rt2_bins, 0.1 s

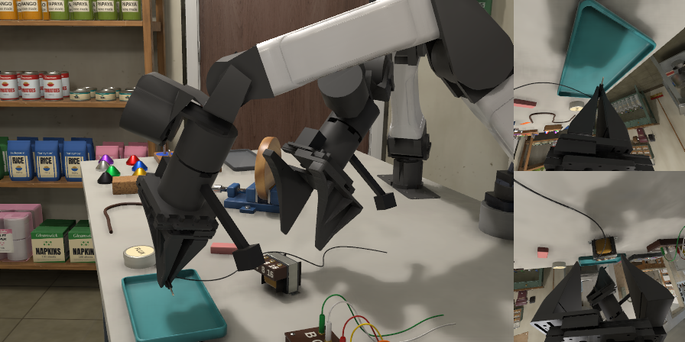R 391 131 62, 60 30 -74, -46 89 -1, 70. L 578 211 44, 38 -29 -88, 86 45 23, 5. Camera 565 859 335, -14 -96 -24, -99 15 0

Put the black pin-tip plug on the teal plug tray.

0 124 122 137 129 127 128 18 128 128 124 128 128 128 255
